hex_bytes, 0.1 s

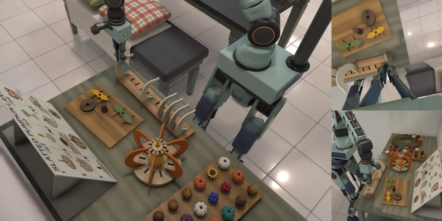R -135 810 877, 0 100 0, -66 0 75, 4. Base. Camera 939, 4 79 61, 100 -6 0

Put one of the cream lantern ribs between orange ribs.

8077F672A8037FD80EFFE800800800
